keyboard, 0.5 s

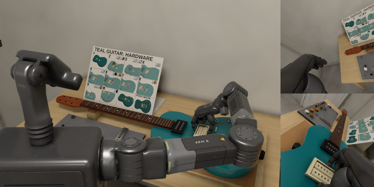R 245 747 951, -1 100 -1, -91 0 41, 26, tips 15 19 124, 15 76 125, 6 45 63, -10 43 56, -22 42 51. L -527 357 921, 1 100 1, -1 1 -100, 96, tips 15 12 123, 21 -106 124, 4 -106 125, -13 -107 122, -28 -104 102. Base. Camera 817, -1 51 86, 100 2 0

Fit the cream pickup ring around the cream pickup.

R> f3 q1 z2 thumb -2 -23 5 index -3 22 4
